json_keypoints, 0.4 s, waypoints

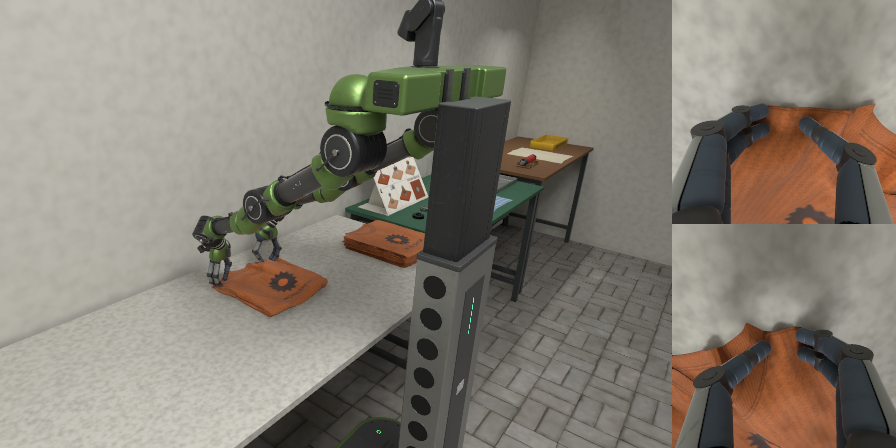R 717 -112 819, 0 0 -100, -32 -95 0, 28, tips 0 -23 145, 12 21 146, -12 22 146. L 715 125 818, 0 0 -100, 30 -96 0, 32, tips 0 26 146, 12 -25 147, -12 -23 146. Base. Camera -567 1146 1670, 56 -75 -36, -79 -61 3
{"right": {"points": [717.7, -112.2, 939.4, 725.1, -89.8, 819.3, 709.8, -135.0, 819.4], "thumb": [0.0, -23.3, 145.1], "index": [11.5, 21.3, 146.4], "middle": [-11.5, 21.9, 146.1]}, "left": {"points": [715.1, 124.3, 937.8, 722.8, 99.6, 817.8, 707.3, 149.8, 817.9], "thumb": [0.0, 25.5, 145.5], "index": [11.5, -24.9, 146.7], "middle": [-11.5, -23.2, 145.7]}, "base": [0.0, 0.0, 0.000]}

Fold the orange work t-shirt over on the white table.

{"right": {"points": [717.6, -111.9, 937.3, 723.6, -93.7, 817.3, 711.1, -130.7, 817.4], "thumb": [0.0, -18.8, 144.3], "index": [11.5, 16.3, 145.7], "middle": [-11.5, 17.6, 145.9]}, "left": {"points": [713.2, 124.9, 933.4, 721.4, 97.8, 813.3, 704.4, 152.9, 813.5], "thumb": [0.0, 26.7, 145.9], "index": [11.5, -23.9, 146.7], "middle": [-11.5, -30.0, 148.7]}, "base": [0.1, 0.0, 0.000]}
